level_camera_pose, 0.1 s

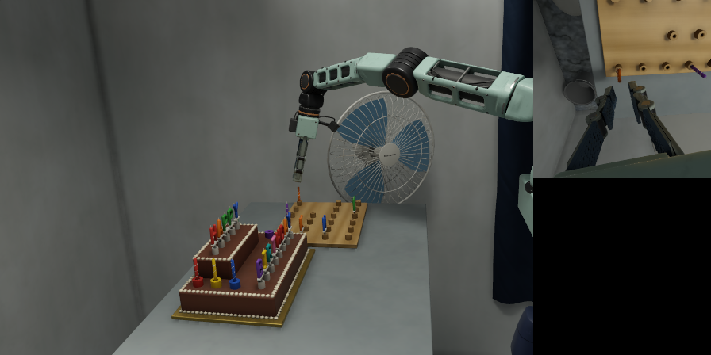R 60 424 1531, -24 97 1, -4 0 -100, 24. Base. Camera 539, -2 27 96, 100 8 0
R515606633476597501496500400024 B500500500

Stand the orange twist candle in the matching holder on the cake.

R515606633476597502495500400024
